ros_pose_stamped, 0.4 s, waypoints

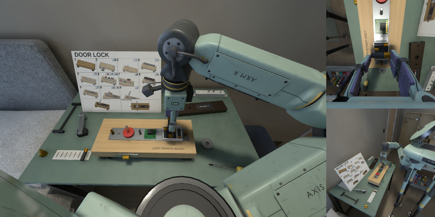R 483 100 187, 0 1 -100, 94 35 0, 49. Base. Head 22 48. Camera 229 29 534, 62 25 -74, 37 -93 0
pose: {position: {x: 0.4830, y: 0.0996, z: 0.1867}, orientation: {x: -0.571, y: -0.821, z: -0.001, w: 0.003}}
gripper: {position: 0.0487}
base: {forward: 0.0000, left: 0.0000, turn_left: 0.000}
head: {pan: 0.383, tilt: 0.839}

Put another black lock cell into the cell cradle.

pose: {position: {x: 0.4935, y: 0.0805, z: 0.1442}, orientation: {x: -0.572, y: -0.820, z: 0.001, w: 0.000}}
gripper: {position: 0.0396}
base: {forward: -0.0001, left: -0.0001, turn_left: 0.000}
head: {pan: 0.380, tilt: 0.838}
